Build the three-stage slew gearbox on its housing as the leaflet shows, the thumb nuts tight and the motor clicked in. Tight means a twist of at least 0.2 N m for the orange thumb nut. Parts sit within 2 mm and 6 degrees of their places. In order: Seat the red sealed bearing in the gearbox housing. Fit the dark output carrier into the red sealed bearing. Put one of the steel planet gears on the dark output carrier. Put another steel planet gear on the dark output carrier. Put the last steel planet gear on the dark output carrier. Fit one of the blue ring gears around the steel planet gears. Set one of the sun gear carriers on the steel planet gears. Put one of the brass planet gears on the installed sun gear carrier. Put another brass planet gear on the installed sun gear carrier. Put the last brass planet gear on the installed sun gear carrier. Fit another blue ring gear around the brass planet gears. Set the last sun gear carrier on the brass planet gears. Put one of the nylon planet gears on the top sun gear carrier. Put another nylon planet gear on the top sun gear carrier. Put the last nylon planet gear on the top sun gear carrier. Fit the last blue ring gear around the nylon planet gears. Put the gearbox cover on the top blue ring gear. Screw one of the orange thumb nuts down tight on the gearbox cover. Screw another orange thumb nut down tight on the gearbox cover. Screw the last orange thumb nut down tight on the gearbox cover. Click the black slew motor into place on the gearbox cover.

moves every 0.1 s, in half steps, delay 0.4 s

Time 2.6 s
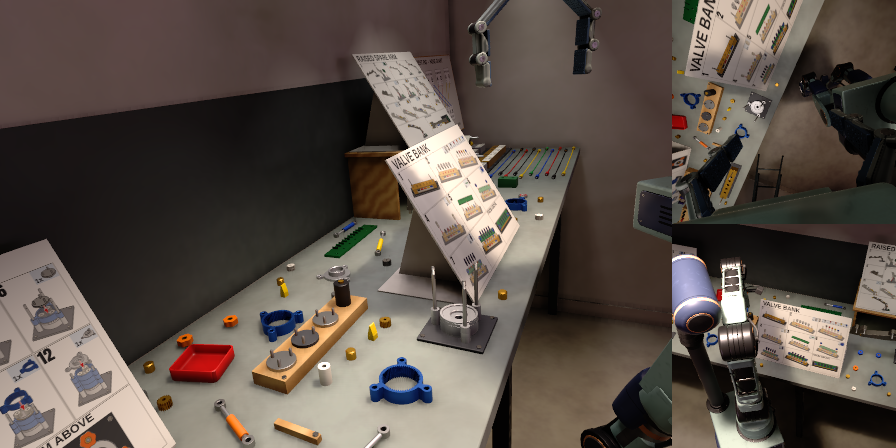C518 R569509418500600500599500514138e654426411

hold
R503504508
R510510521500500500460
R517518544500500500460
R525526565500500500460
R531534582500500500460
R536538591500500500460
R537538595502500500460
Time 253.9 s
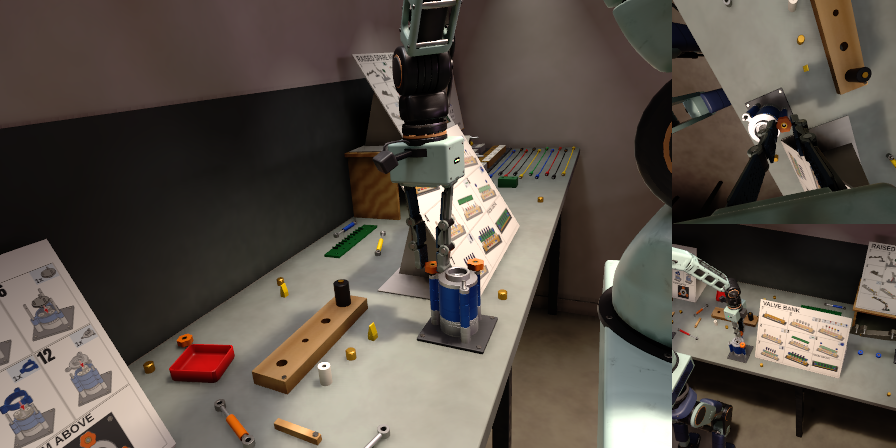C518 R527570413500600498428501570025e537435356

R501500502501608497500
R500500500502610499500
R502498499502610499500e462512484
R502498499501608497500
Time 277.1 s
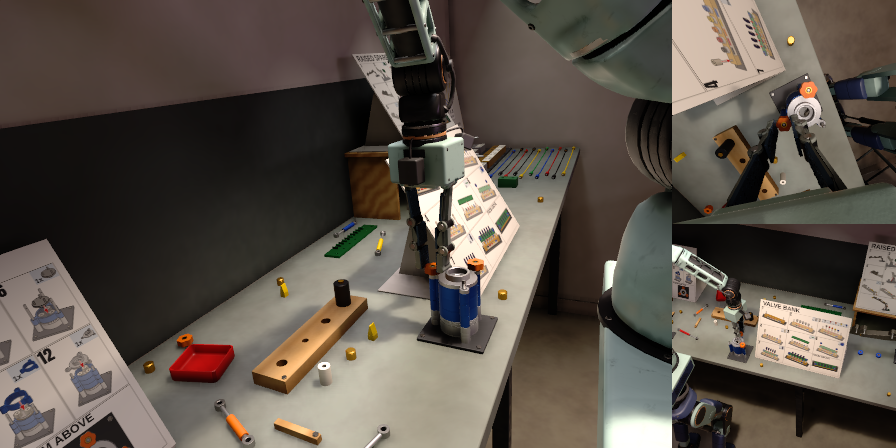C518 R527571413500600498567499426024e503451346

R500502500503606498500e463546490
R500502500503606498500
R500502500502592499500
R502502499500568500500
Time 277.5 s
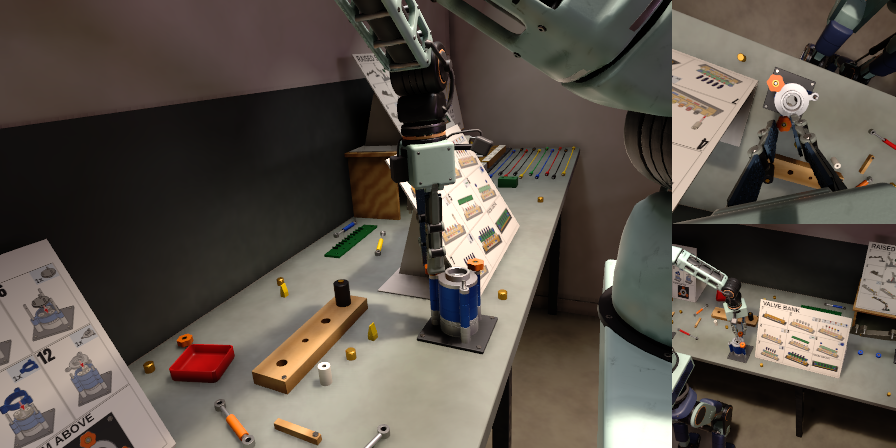C518 R527571413500600498496498400024e494460344

R502502499500542500500e486522497
R502502499499522498500
R500502500499510498500
hold
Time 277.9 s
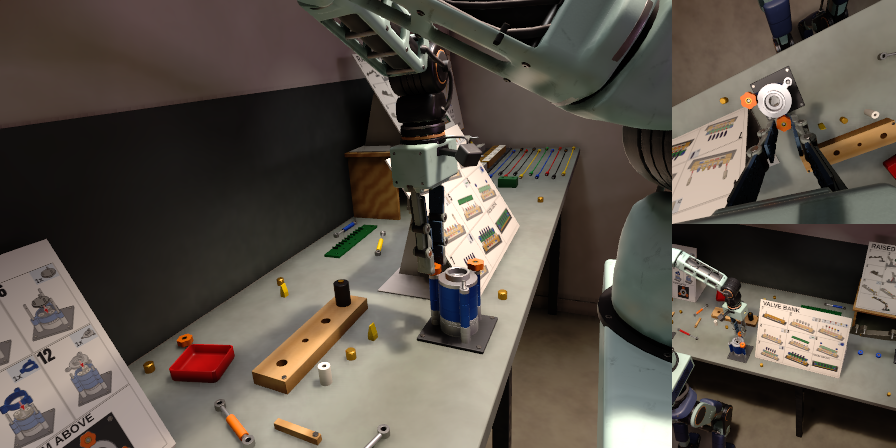C518 R527571413500600499430499429025e488468342

hold
R500502500502500499510
R500502500500500500508
R502500499500500500500
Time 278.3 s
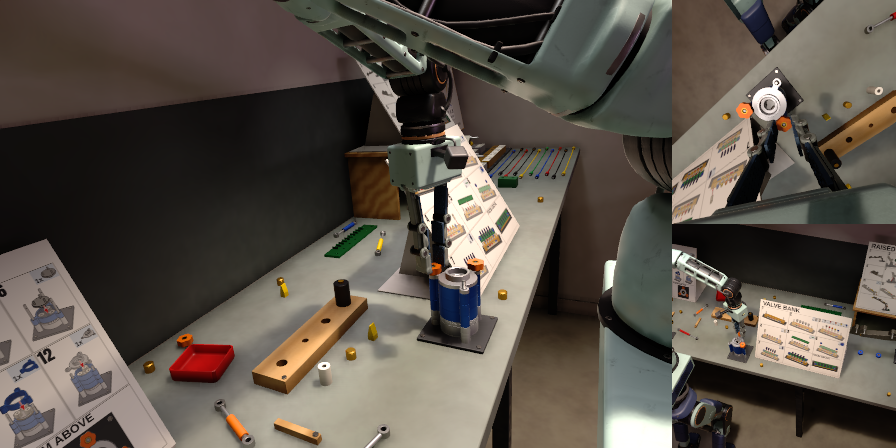C518 R527571413500600498417499444025e486471342

hold
hold
hold
R498484501
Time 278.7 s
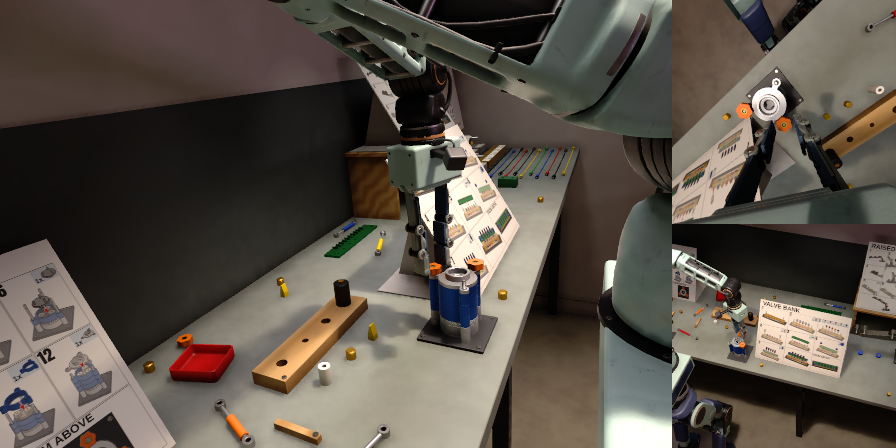C518 R527571413500600498417499445033e486472342

R494468501500496500504
R472462501500478500500
R447464502499458498500
R425478504498442497500
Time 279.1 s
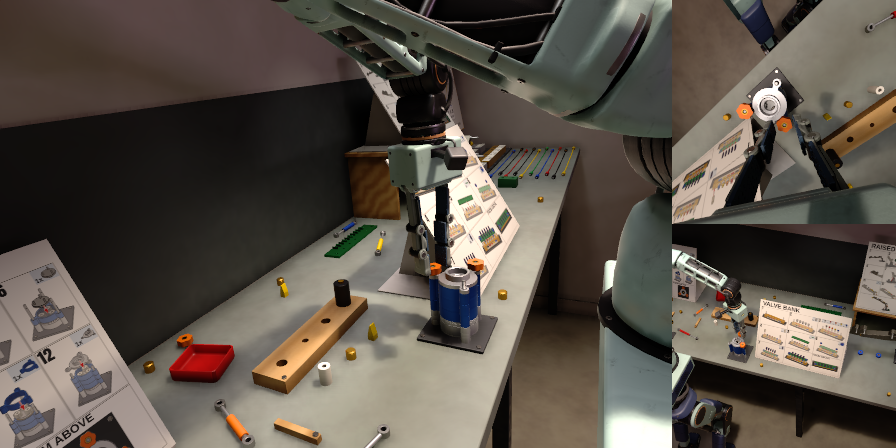C518 R527571413500600498417499445033e486471342

R416494505498432497500e499496475
R416504505498428497500e498500482
R422508504499428498500e500498486
R429508504499428498500e501496490
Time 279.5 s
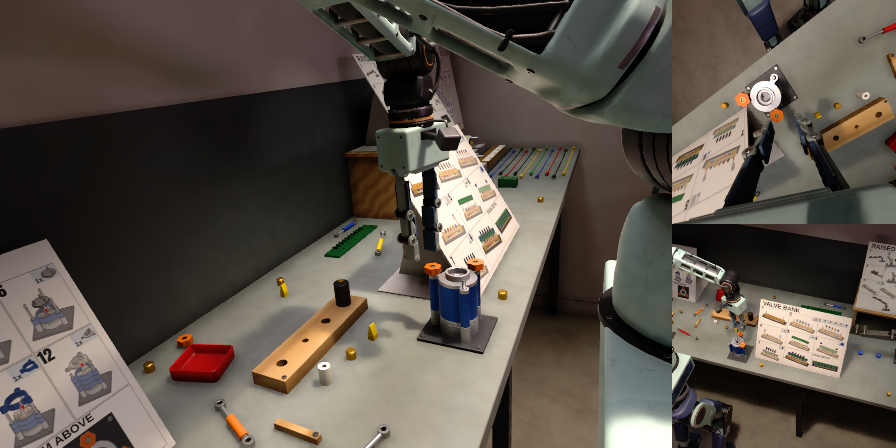C518 R521564413501600499427500432037e488468337

R434508504499428498500e502496492
R436510502501428497500
R437510504501430497500
R439508505501430497500
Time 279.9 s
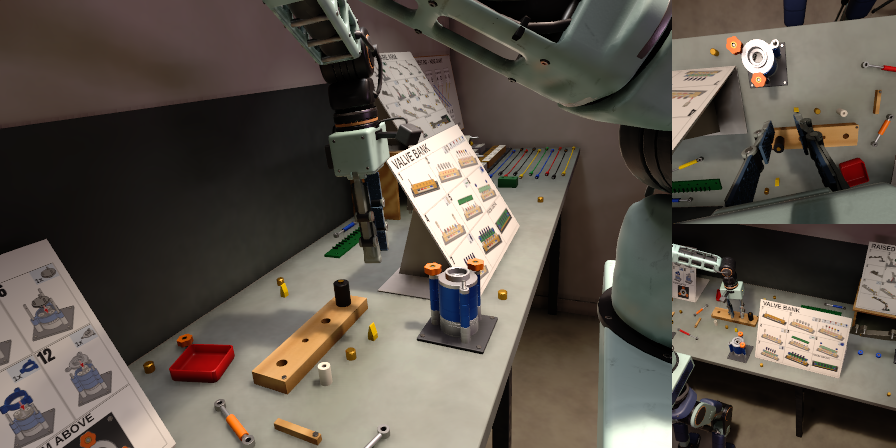C518 R504564414504600499471500404037e487467332

R439508505502428499500
R441508504502430499500e501498497
R441508504503428498500e501500497
R441510504503426498500e502496499
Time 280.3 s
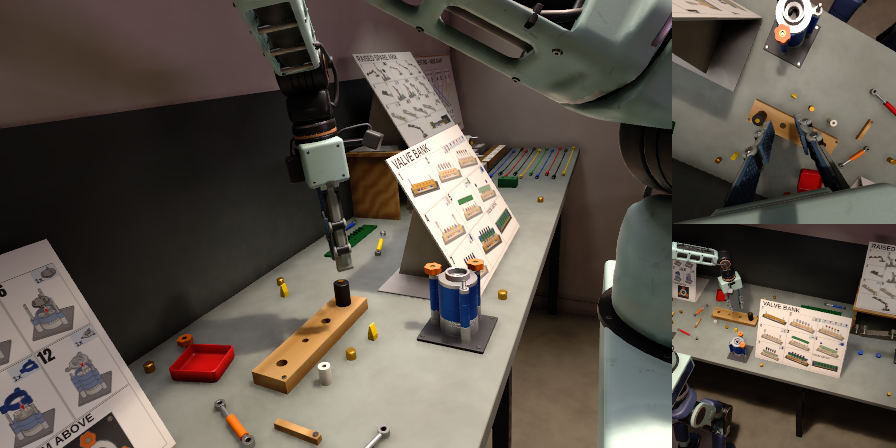C518 R490565415507600502524500403037e488467331

R441508504504428500500e505494504
R444508504504430500500e504494507
R443508503503430498500
R441508504503428501500
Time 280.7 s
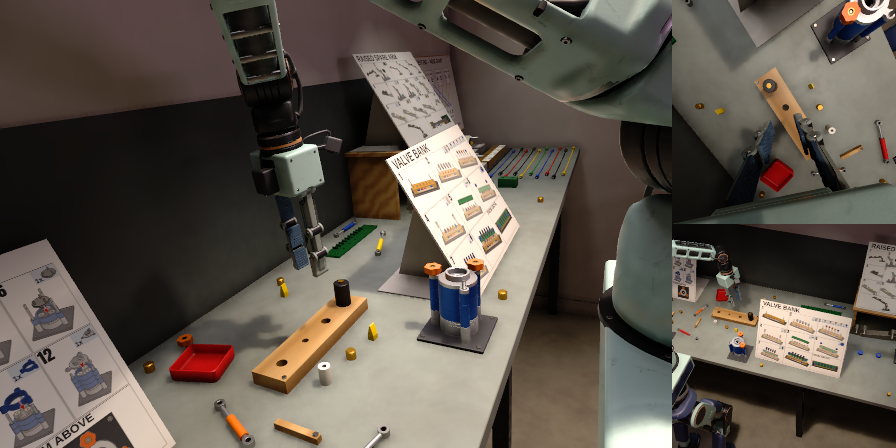C518 R477567416506600507571500429037e488466331

R439508505503428501500
R439508505504430502500
R437510501504428502500e503500520
R436510502504428502500
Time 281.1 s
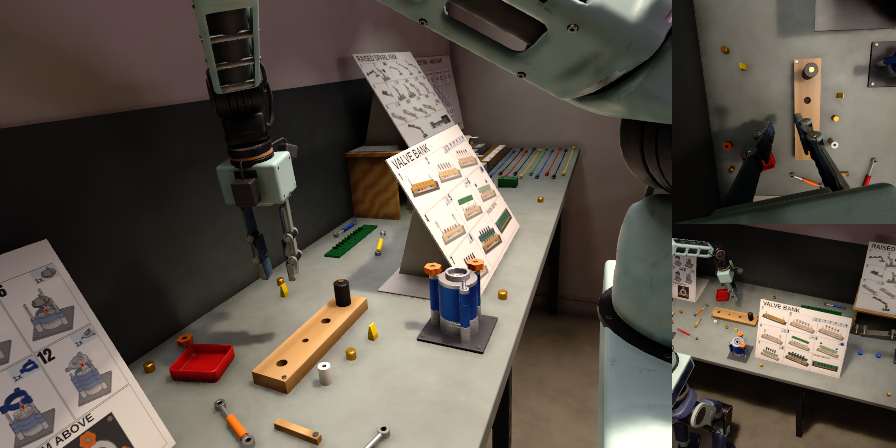C518 R465569417502599512597501476037e489465332

R436512502504428502500
R432516505504428502500
R429520504504430502500
R427528503502430503500
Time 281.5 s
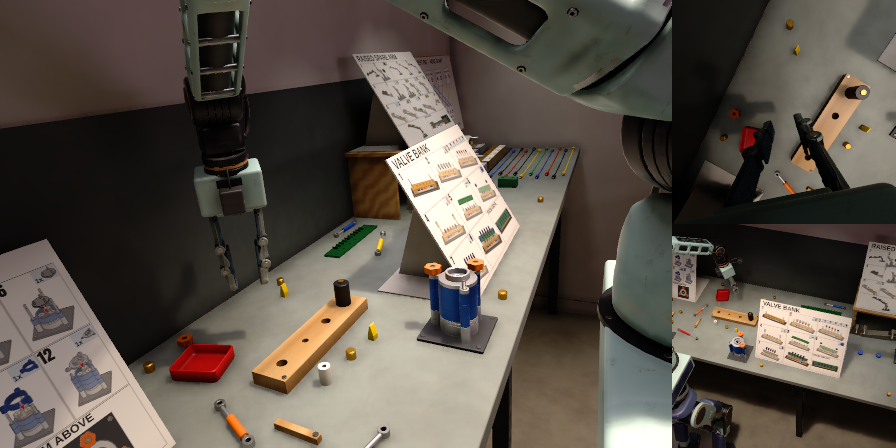C518 R451571418494599514595501530037e490464337

R427538503503430505500
R437550504501438506500e486550549
R450558503500448504500
R471550502501468502500
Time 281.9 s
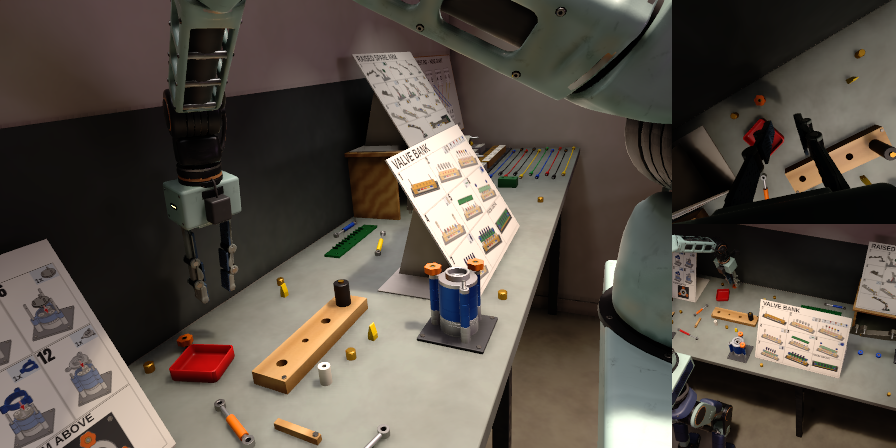C518 R436574419486598511566501575037e489467345

R487532501501488502500
R496516500
R501510502
hold
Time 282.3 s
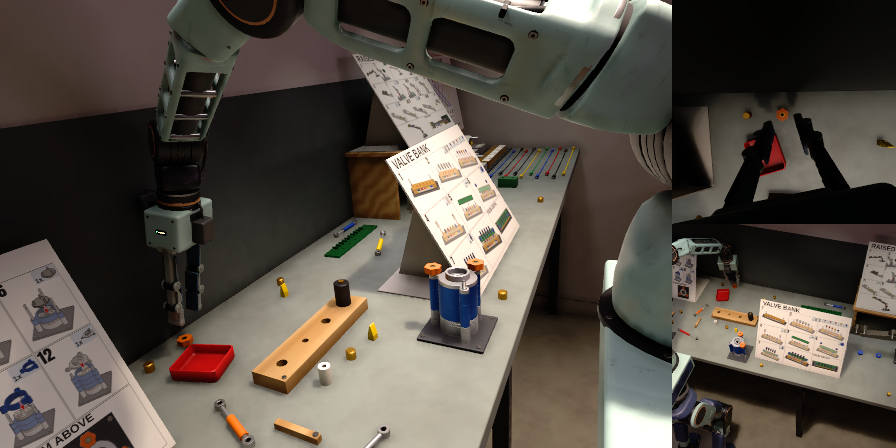C518 R422584419480598504525501597037e486478355

hold
hold
hold
hold
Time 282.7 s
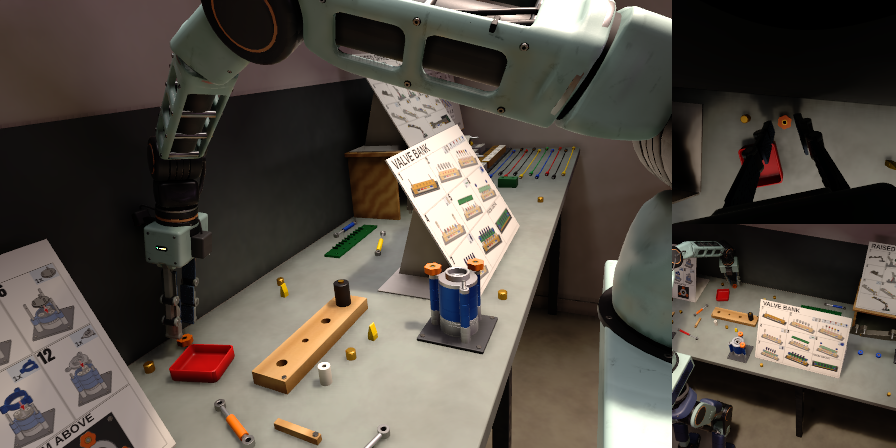C518 R421589420479598504520500598037e485482357

R499508498
R499518498
R497522499
R497520502
R497516499
R497512499
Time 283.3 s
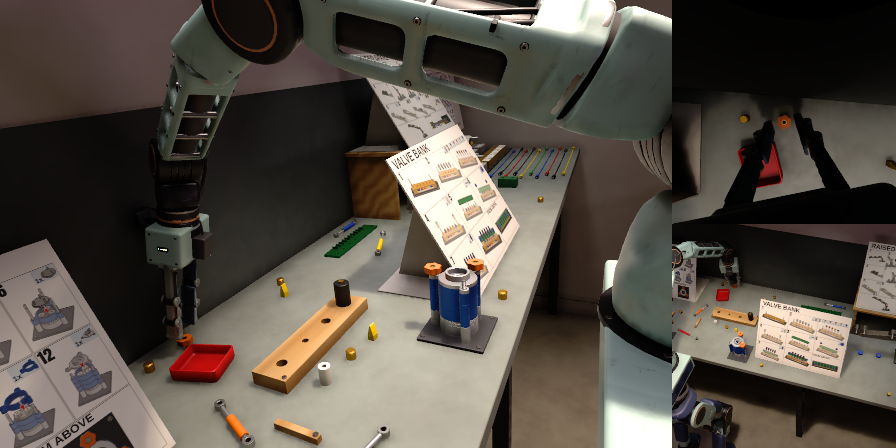C518 R421590420479598504520500598037e485482357

hold
hold
R500500500500498500463
hold
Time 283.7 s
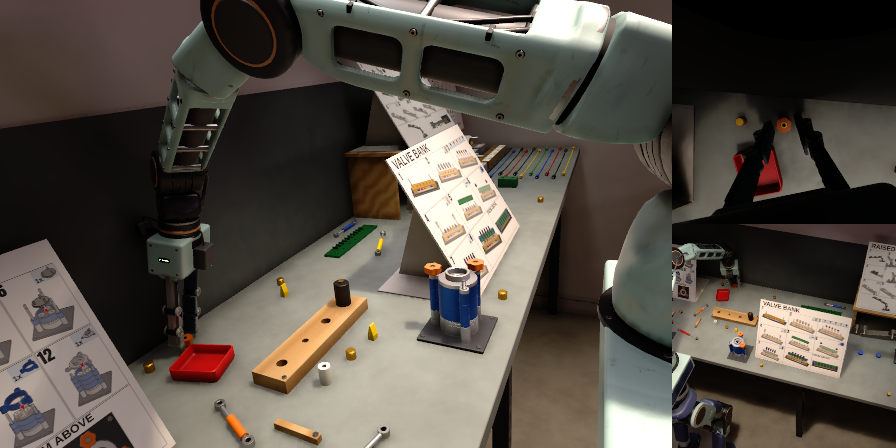C518 R420594420479598504520500598037e485485358

hold
hold
hold
hold
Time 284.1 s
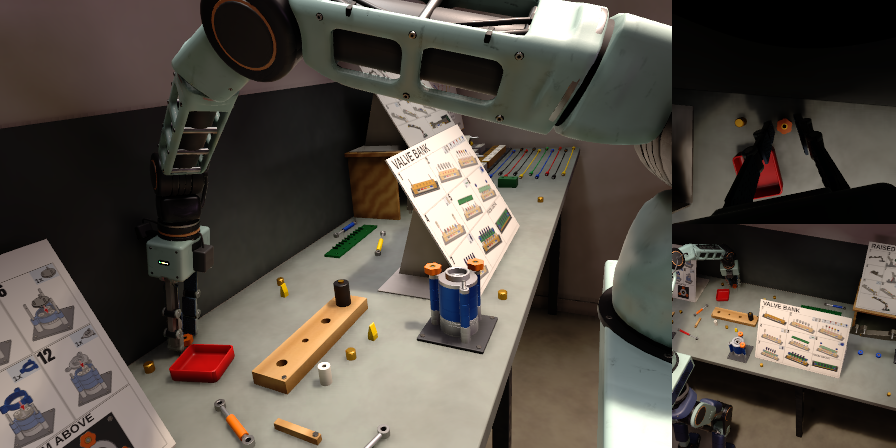C518 R420595420479598504519500598036e484485359

hold
hold
R504482500
R509462499
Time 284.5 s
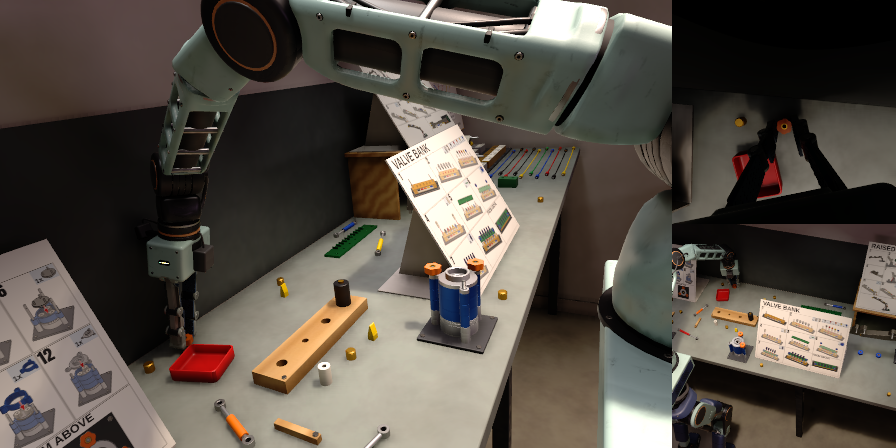C518 R420595420479598504519500598025e485485359

R517434497500498500500
R529418494499492498500
R556418491499484498500
R580430488499478498500e547418485
R598446484499474498500e555418487
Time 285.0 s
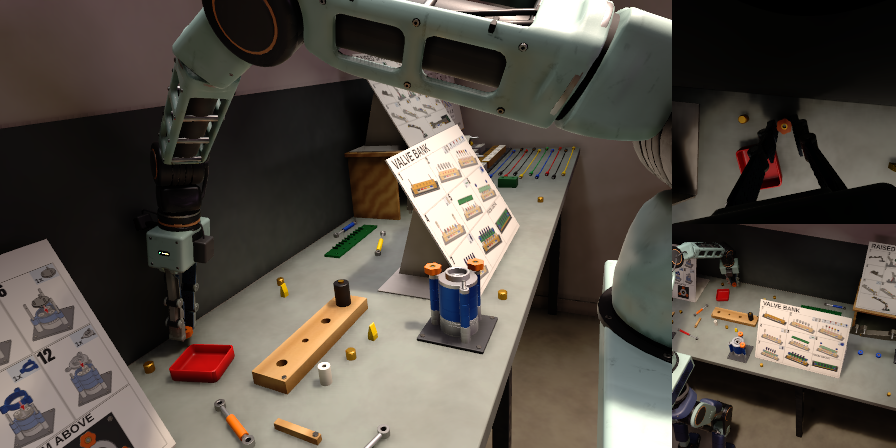C518 R421589420479598504519500598025e486482358

R606460481499470498500e561424492
R609474482499468498500
R610480481499464498500
R610482481498462497500
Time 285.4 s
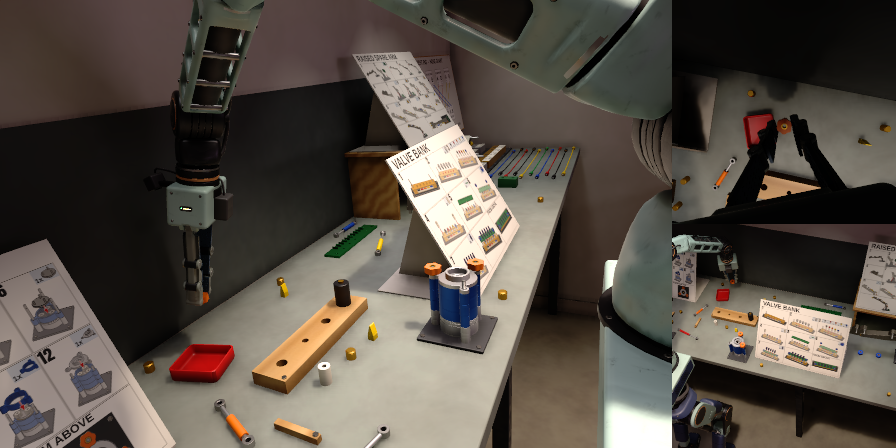C518 R435573417478598501506500600025e494466355

R612484480498462497500
R609484482499462498500
R609484482499462498500e557464497
R609484482499462498500e552470493
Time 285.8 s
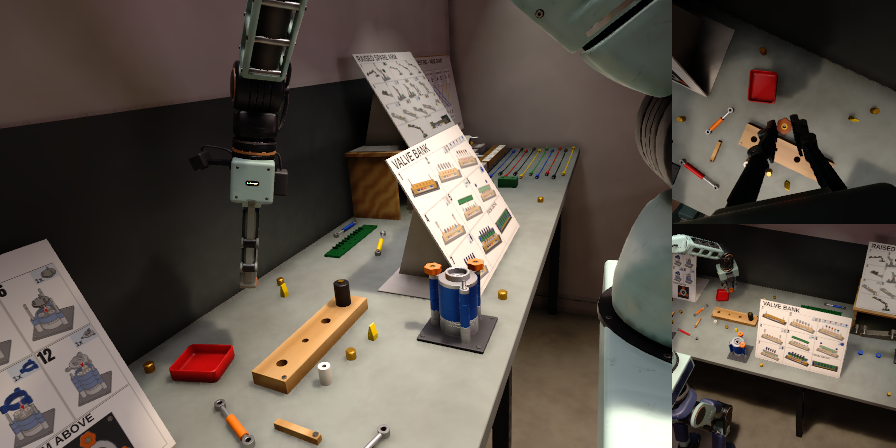C518 R458567413478598496481500598025e508450354

R609484482499460498500
R610484481499462498500
R613484481499464498500
R613484481499464498500
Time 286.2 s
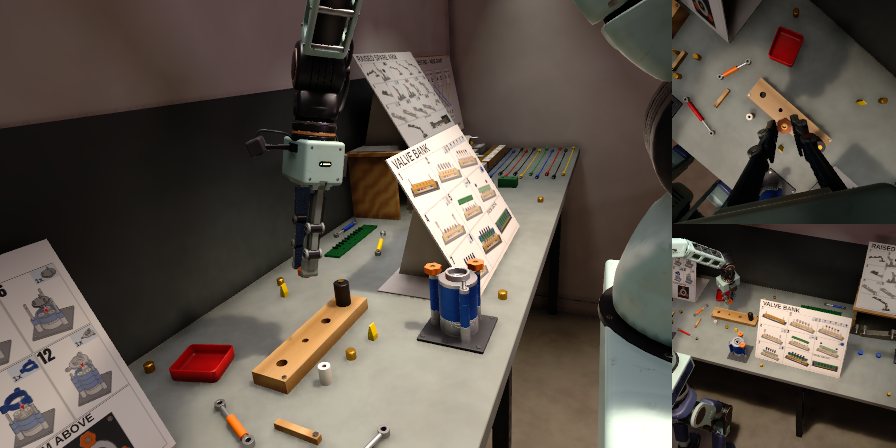C518 R481563408480598490455500589025e522441354

R610486481499466498500
R612490480499470498500
R609498482499474498500
R594514484501478497500
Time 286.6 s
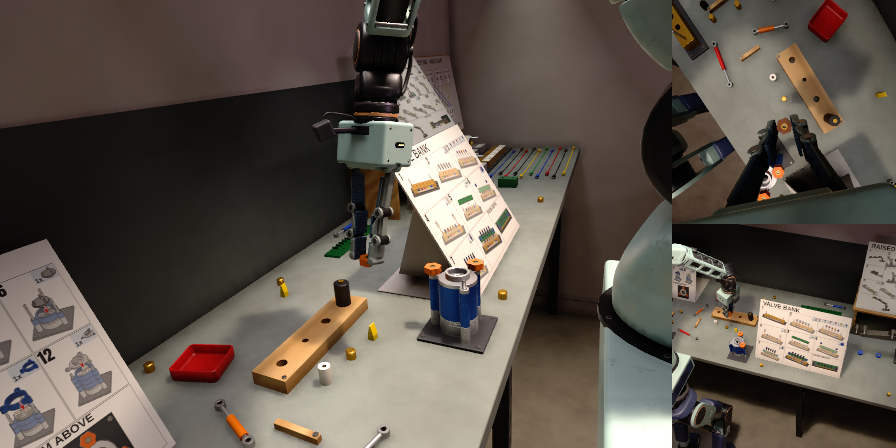C518 R505560404483597485432499573025e535434352

R571528489500484496500
R542534492498490497500
R516532499
R503520501
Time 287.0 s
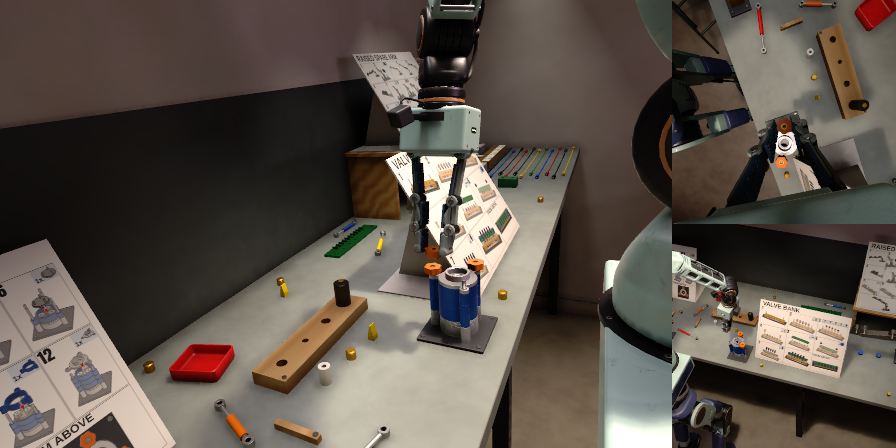C518 R528559400486597482418498557025e546431349

R498508501
R498502501
hold
hold
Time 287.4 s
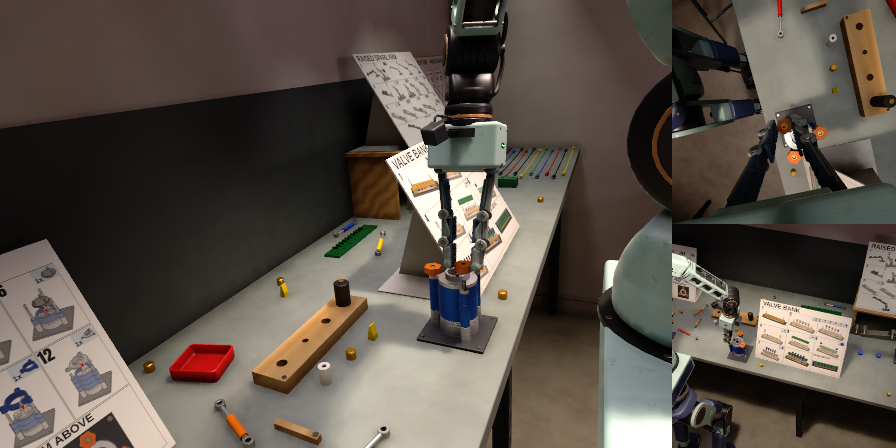C518 R536565398488597481414500552025e546432353

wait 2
R502506499e491502501
R501512497
R499514498
R500514500
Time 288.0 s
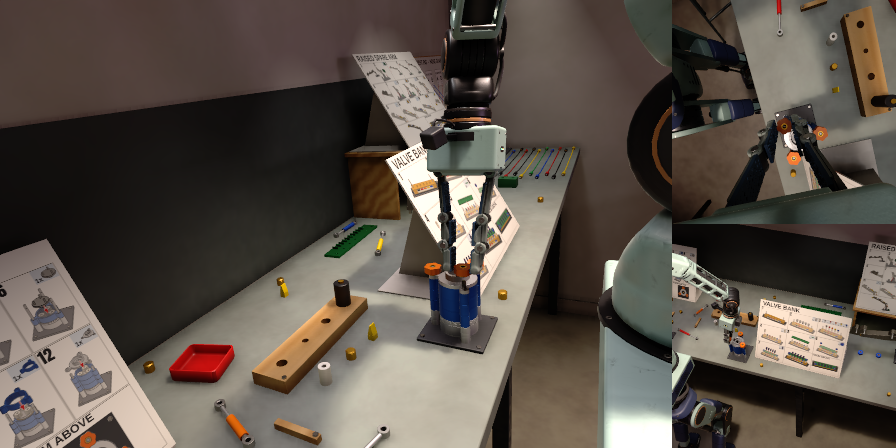C518 R536566398488597481414500552025e546432354

R500514500
R500514500
hold
R500504500
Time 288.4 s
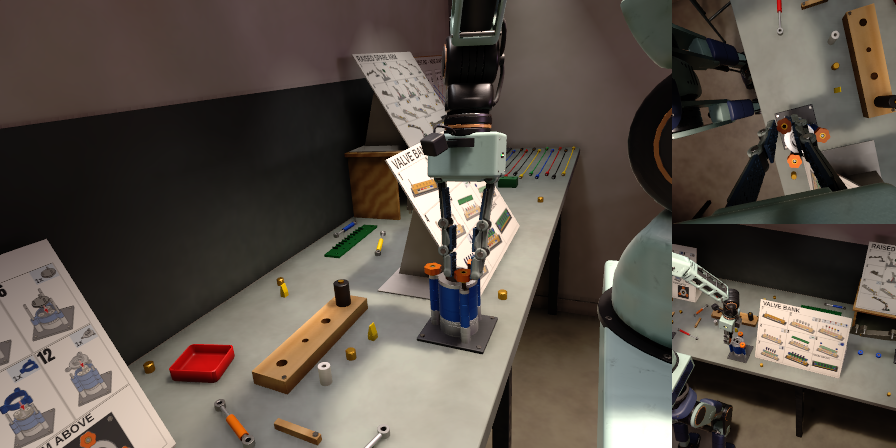C518 R536568398488597481414500552025e544433355

hold
hold
R500504500502500499510
R500504500502500499509
R500502500500500500500
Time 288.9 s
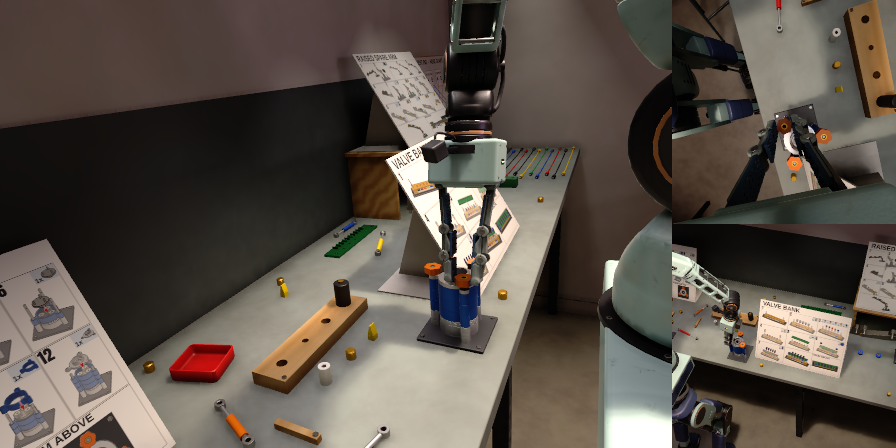C518 R536570398488597481414500552025e543434357

hold
hold
hold
R499498498510500494500
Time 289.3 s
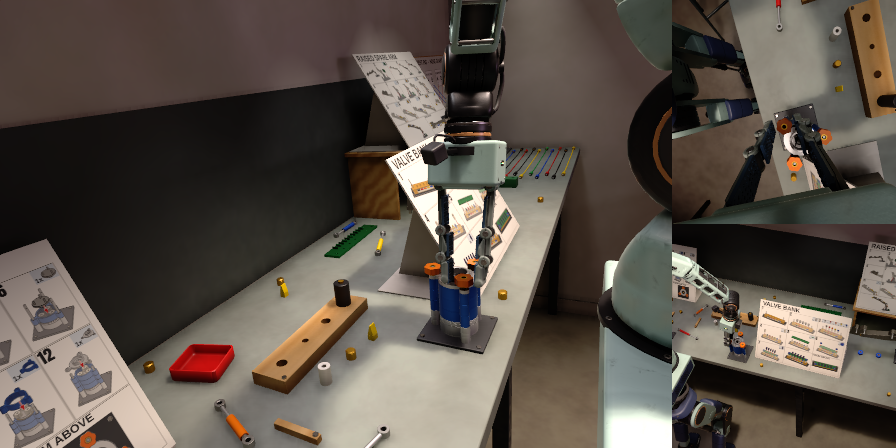C518 R536571398489598482414500552034e543434357

R499496498520500487500
R498496497524500485500
R497496499523500488500
R497498499515500493500
hold
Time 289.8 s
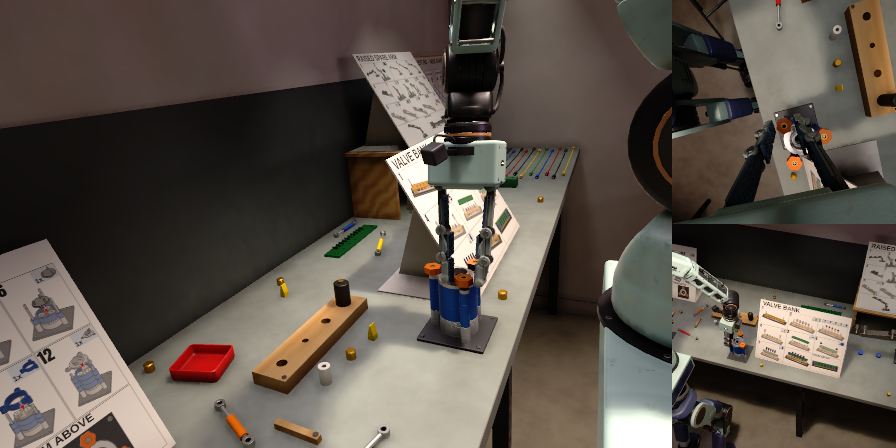C518 R536571398490598484414500552034e543433355

hold
R501500502
R500500500500500500476
R500500500
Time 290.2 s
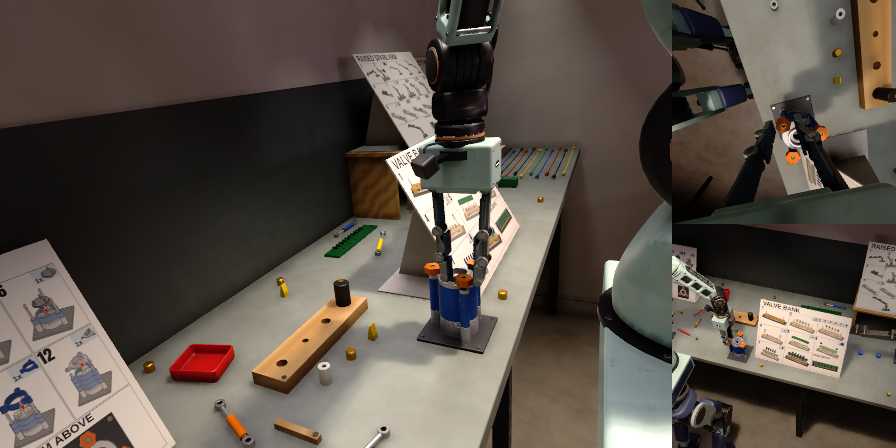C518 R535570398499600499414499552034e545430347

hold
hold
hold
hold
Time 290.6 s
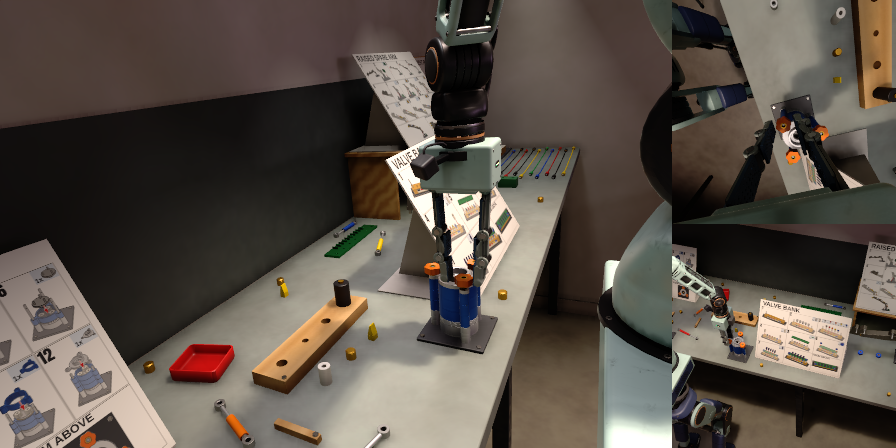C518 R535570398499600499415499552033e545430347

R498502501
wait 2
R498502501500546500500
R498502501500592500500
R499502503500610500500
R499502503500612500500
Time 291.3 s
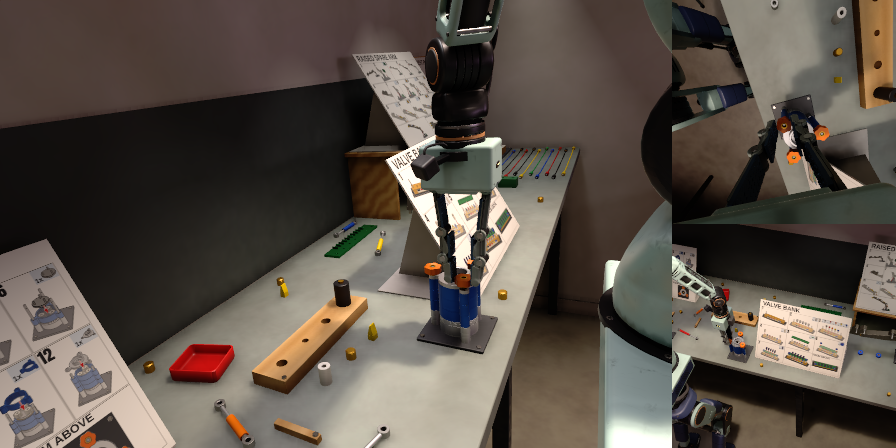C518 R535570398499600499415500552024e545430347

R501502502500612500500e472504494
R500502500500612500500
R500502500500612500500
R502502499500614500500
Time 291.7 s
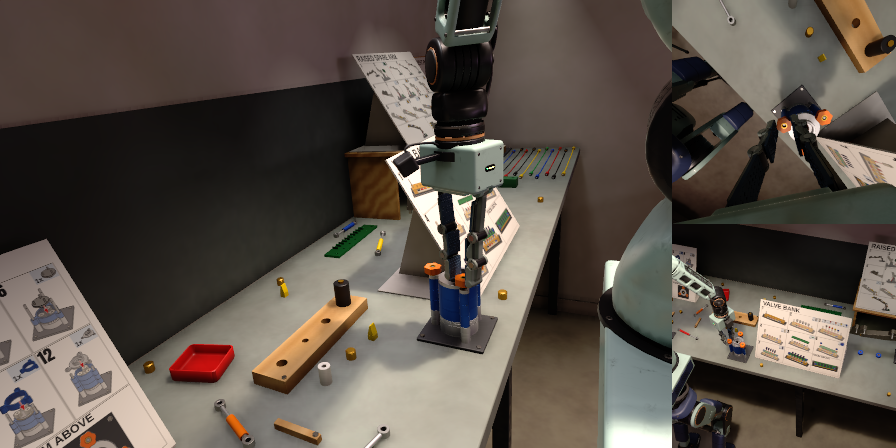C518 R535570398499600499453500588024e543430346

R502502499500614500500e462510488
R502500499500612500500
R502500499499612498500
R502500499500610500500
